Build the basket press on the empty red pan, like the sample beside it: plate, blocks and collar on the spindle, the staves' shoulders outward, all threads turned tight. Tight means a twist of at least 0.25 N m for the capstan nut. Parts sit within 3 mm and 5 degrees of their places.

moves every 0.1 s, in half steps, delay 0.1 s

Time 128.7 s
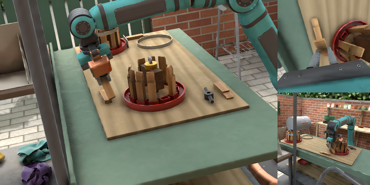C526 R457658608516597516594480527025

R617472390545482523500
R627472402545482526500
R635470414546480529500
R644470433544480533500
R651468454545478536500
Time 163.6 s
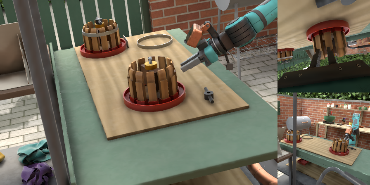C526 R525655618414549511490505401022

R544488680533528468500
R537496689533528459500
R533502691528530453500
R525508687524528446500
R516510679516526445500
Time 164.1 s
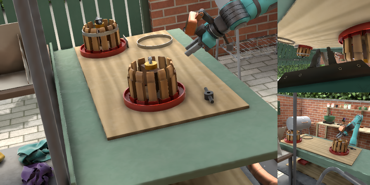C526 R533654652431563536478529407022

R507514671511522444500
R497514666504518443500
R490514662498514443500
R479516662490510443500
R470518663483504444500
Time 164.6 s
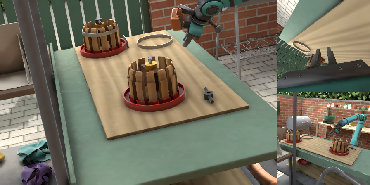C526 R533656684463581545480541411022

R457520664476498446500
R448522664471490450500
R436526661463484457500
R428530656460478464500
R421536651458474472500
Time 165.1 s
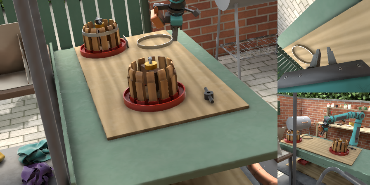C526 R524660714491595529496528404022

R418538643458470481500
R426540622462472489500
R441538594470476494500
R463536558482484498500
R482530528
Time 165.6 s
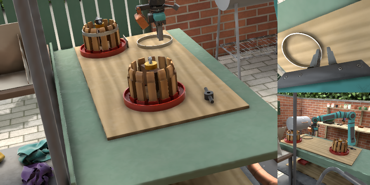C526 R509668739500600503516503401022

R492522509
hold
R500504500500498500500
hold
hold
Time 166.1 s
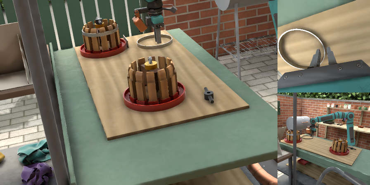C526 R508672741500600500519500402022

R502496498
R502498498
R500506498
R501518496
R501526496
R501528496
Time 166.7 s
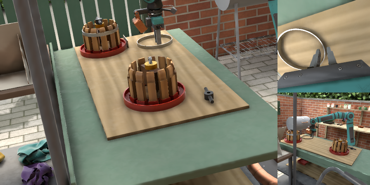C526 R508674741500600500519500402022

R502524498
R502520498
R502512498
hold
hold
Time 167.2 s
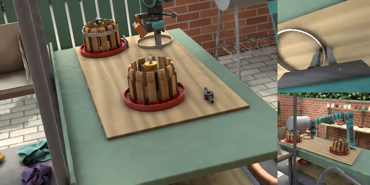C526 R508678741500600500519500402022

R500498498500500500478
hold
hold
hold
hold
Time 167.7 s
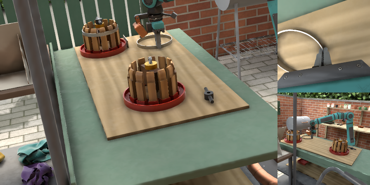C526 R508678741500600500519500402004

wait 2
R502482498
R503464496
R503436476500496500500
R506416448500490500500
R508406408500480500500
R510406373500470500500
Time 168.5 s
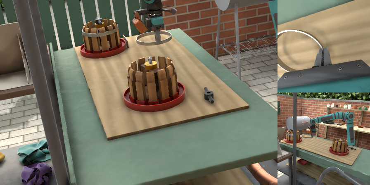C526 R508672739500600499521499402004

R511414350498464500500
R513420337496460499500
R512428333496458499500
R514432329494456498500
R515438326495454497500
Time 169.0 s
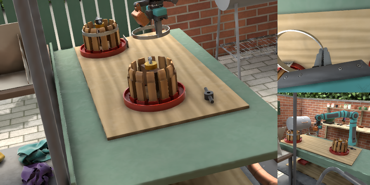C526 R509656712501600498542498409004

R514440326495452497500
R514444325495450497500
R517444325493450495500
R517446325494448495500
R516446325494448495500
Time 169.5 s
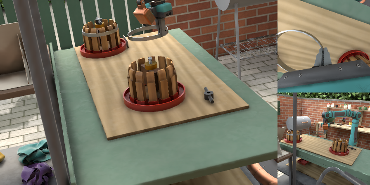C526 R512645679505600496568494427004

R515448325495448494500
R515450324495446494500
R514454324494446492500
R516460323495444491500
R515466323495446489500
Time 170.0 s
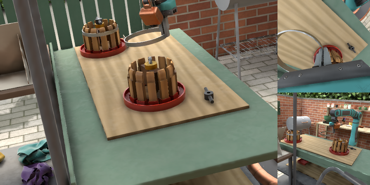C526 R515635646510599496589489456004

R516476329495446489500
R515490350496454489500
R512508382496464491500
R509520423497478494500
R503528461498488496500
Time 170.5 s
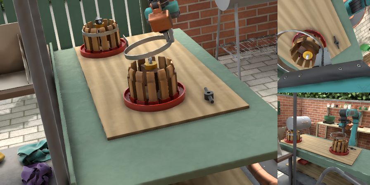C526 R517632615519598499597481488004

R503520486
hold
hold
R502500500500500502500
hold
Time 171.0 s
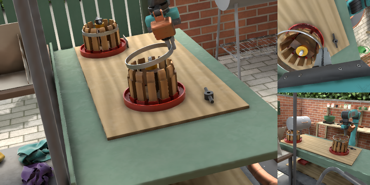C526 R518635610521598499598479493004

hold
hold
R502502502500502504500
R502506502500504504500
R502510502
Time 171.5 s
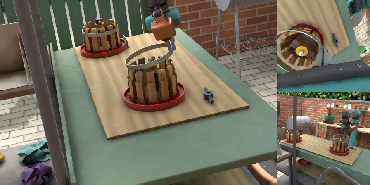C526 R517636610520598499598480492004

R502512502
R502512502
R502512502
R502512502
R502512502
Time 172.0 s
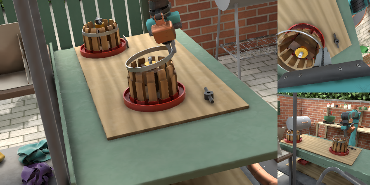C526 R518639610519598499598481491004

R502514500
R502512500
R502512500
R502512502
R502512502
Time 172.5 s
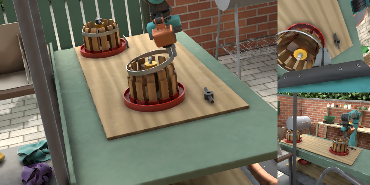C526 R518642610519598499598481491004

R502514502
R502514502
R500514502
R500510502
hold
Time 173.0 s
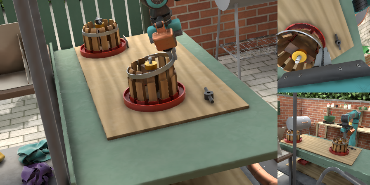C526 R518645610519598499598481491004

hold
hold
R502496500500500502512
hold
hold
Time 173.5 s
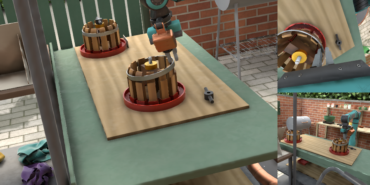C526 R518646610519598499598481491016

R502498502500500500500
hold
R502490502
R502474500
R514474495500504502500
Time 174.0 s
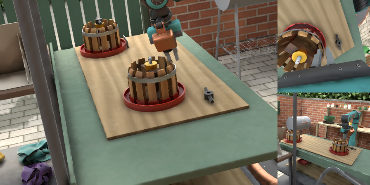C526 R518645610519598499598481491016

R533488485503510506500
R560522474505518512500
R583560463506524517532
R599588455507526521500
R609606449504528524500
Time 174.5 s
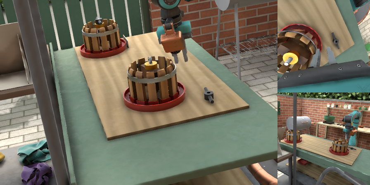C526 R526648606513599500597487482033

R602606452502524522500
R587596460498520519500
R563576472497514513500
R537558484
R519538494
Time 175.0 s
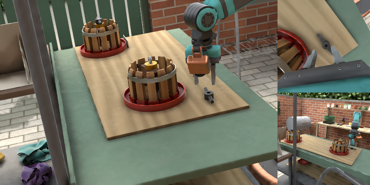C526 R543667598501600500595500468048

hold
hold
hold
hold
R503508501
R503520501
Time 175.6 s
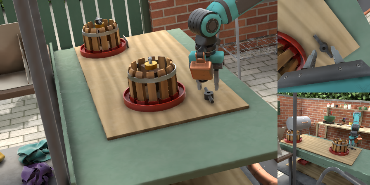C526 R544671597500600500594500467048

R503534501
R503540501
R503536501
R502528499
hold
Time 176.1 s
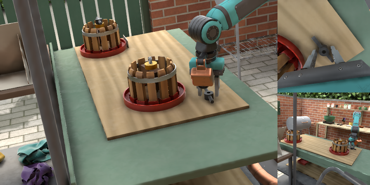C526 R544677597500600500594500467048

hold
hold
R501498502500498500460
R501498502500498500460
R501498502500500500460
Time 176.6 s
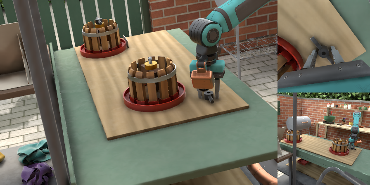C526 R544679597500600500595500467037

R503498501500500500471
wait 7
R502484499
R500464500
R491430503499502504500
R479400507498506507500
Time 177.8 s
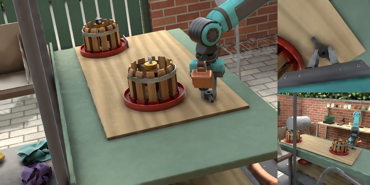C526 R544677597500600500595500468029

R458372512495512510500
R436356518494518513500
R413354526494522513500
R397360533496526510500
R383372538496528506500
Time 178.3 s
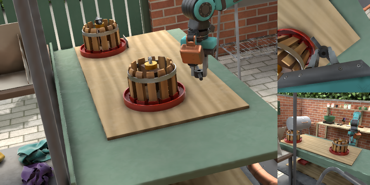C526 R535655600494600497592504460029

R371386541499532503500
R361408546501532497500
R359434547502534492500
R375474542504528488500
R402510535504522485500
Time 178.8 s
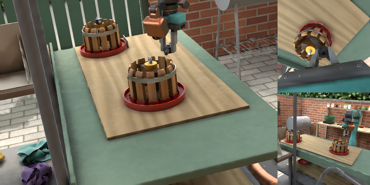C526 R511634607493600497582504442029

R440530524504514489500
R470534514
R490522506
hold
hold
